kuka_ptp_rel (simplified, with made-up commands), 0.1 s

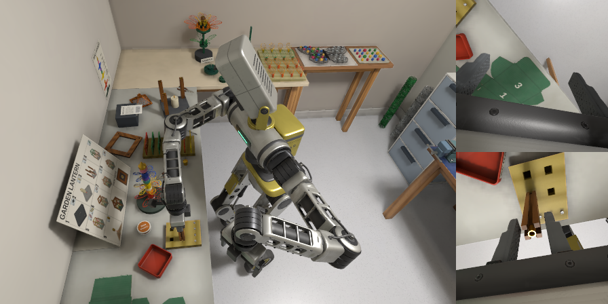R joints 93 -13 -95 60 96 -87 -88, 435 136 953, 0 0 -100, -33 -95 0, 34. L joints 144 78 -113 107 -71 115 -130, 335 395 1140, 0 0 -100, -33 94 0, 110. Torso joints 408. Base. Camera 530 619 1925, -33 -57 -76, -89 44 5

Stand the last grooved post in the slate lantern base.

R: PTP_REL {A1 0.06, A2 0.01, A3 0.03, A4 -0.02, A5 0.03, A6 -0.08, A7 -0.04}
R: GRIP(10.2)
